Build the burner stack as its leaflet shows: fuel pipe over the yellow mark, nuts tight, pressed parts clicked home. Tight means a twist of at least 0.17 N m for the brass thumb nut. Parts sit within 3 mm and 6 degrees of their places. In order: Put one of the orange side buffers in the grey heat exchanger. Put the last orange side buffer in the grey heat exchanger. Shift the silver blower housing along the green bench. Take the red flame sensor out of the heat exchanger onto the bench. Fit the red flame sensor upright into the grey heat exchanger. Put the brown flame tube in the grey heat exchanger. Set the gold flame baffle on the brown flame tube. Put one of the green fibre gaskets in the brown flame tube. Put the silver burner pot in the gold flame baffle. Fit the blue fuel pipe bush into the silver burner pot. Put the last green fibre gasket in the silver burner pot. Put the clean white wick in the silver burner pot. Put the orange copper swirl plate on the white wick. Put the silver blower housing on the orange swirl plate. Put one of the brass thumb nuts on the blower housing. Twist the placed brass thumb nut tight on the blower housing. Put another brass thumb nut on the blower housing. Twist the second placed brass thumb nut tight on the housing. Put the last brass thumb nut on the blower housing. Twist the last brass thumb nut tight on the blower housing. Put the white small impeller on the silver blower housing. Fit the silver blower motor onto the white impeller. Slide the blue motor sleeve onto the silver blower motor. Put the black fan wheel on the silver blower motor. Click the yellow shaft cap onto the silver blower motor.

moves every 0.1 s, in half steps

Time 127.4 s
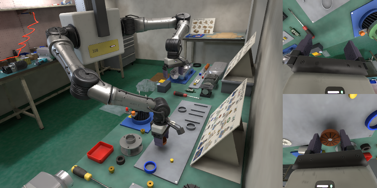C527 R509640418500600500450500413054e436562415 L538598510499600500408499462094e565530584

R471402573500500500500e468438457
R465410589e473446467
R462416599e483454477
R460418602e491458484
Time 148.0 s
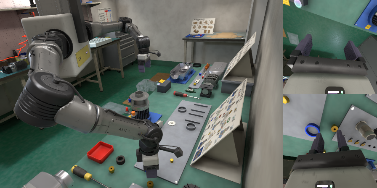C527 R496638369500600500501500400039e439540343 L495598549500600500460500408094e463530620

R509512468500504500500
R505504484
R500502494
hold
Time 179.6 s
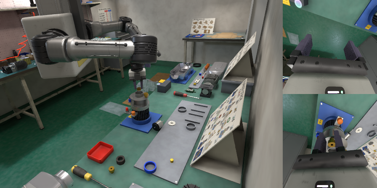C527 R484608496500600500600500500027e497534421 L496598549500600500460500408094e463530620

R500500454e496486456
R505500464
R510500496
R509500534
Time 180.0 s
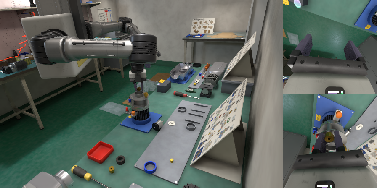C527 R485608491499600500600501500027e496533415 L495598548500600500460500408094e463530620

R502500550
R495500536
R492500502
R491500464
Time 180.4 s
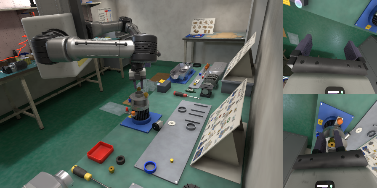C527 R485608496500600500600500500027e497534421 L496598549500600500460500408094e463530620

R498500452
R505500466
R510500498
R509500534
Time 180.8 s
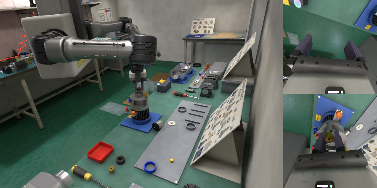C527 R485608491499600500600501500027e496533415 L495598548500600500460500408094e463530620

R502500548
R495500534
R492500504
R491500466e497492474
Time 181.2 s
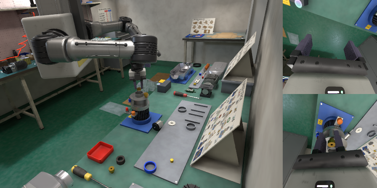C527 R484608496500600500600500500027e497534421 L496598549500600500460500408094e463530620

R498500452e496486454
R507500466
R510500498
R509498536
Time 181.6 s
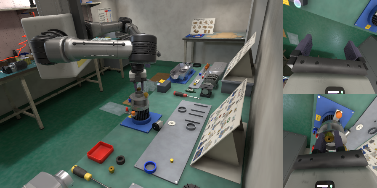C527 R485608491499600500600501500027e497533415 L495598548500600500460500408094e463530620

R502500548
R495500534
R490500502
R489500466
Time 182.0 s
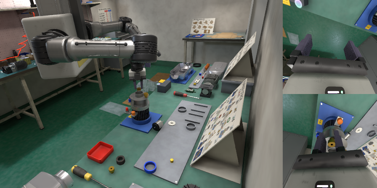C527 R484608496500600500600500500027e497534421 L496598549500600500460500408094e463530620

R498500452
R507500466
R510502496500500500500
R509500534
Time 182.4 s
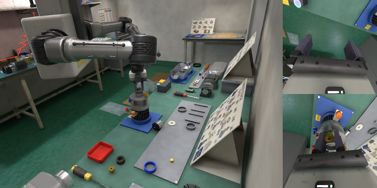C527 R485608491500600500600500500027e496533415 L495598549500600500460500408094e463530620

R502500548
R495498536
R490498504e500496508
R491500466e497492474
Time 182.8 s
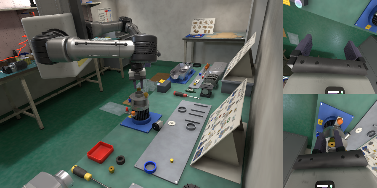C527 R484608496500600500600500500027e497534421 L495598549500600500460500408094e463530620

R500500452e494492458
R507502464e497492464
R508502492
R503500518
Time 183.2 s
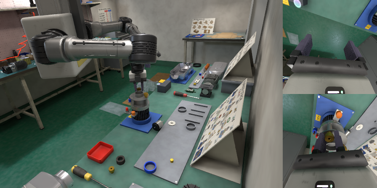C527 R485609490500600500600500500027e496533415 L495599549500600500460500408094e463530620

R499498528
R497500520
hold
hold
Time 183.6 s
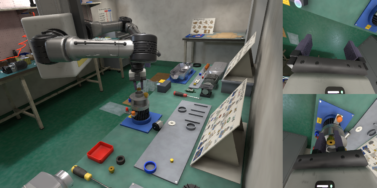C527 R485608494500600500600500500026e497533419 L495598549500600500460500408094e463530620

hold
R504500510
R507500520
R499500518
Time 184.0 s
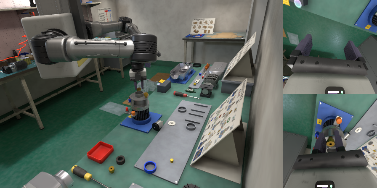C527 R486608496500600500600500500026e497533420 L495598549500600500460500408094e463530620

R490500504
R489500476
R496500452
R504500458
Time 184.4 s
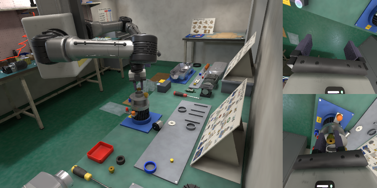C527 R485608491500600500600500500026e497533417 L496598549500600500460500408094e463530620

R509500484
R511500526
R504498550
R498498542
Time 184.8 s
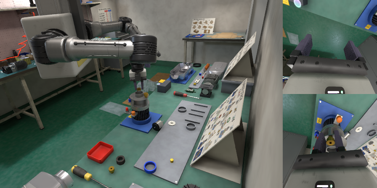C527 R485608496499600500600501500026e497534419 L495598549500600500460500408094e463530620

R493498514
R491500474
R494502452e496486458
R505500460e497486462
